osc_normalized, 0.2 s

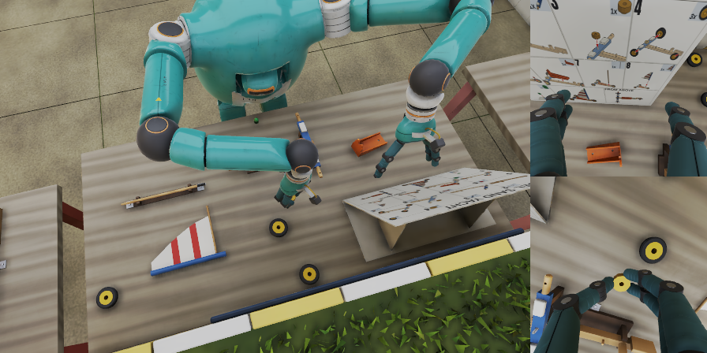R 508 -9 889, 4 -1 -100, 42 -91 3, 13, tips 0 -14 144, 12 15 146, -12 18 146. L 543 270 1006, 42 0 -91, 0 -100 0, 126, tips 0 75 145, 12 -74 147, -12 -74 147. Base. Camera 769 -159 1715, -38 10 -92, 26 96 0

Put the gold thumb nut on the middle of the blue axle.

[-0.152, 0.100, 0.026, -0.032, 0.008, 0.607, 1.00, 0.000, 0.000, 0.000, 0.000, 0.000, 0.000, 0.000, 0.000, 0.000, 0.000, 0.000, 0.000, 0.000, 0.000, 0.000, -1.00, 0.000, 0.000, 0.000, 0.000, 0.000, 0.000, 0.000, 0.000, 0.000, 0.000, 0.000, 0.000]
